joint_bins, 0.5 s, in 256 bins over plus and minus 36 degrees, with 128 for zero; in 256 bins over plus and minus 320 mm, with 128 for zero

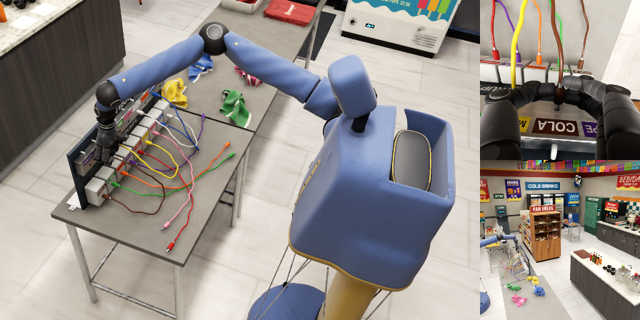R joints 107 9 -122 70 -65 22 62, 954 -16 226, 7 0 -100, 0 100 0, 8, tips 0 -17 157, 15 12 159, -15 15 159. Torso joints 762. Base. Camera 150 1082 1547, 16 -69 -71, -95 -30 8

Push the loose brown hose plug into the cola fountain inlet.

128 127 127 125 128 128 127 0 128 128 128 128 128 128 128 128 128 128 128 128 128
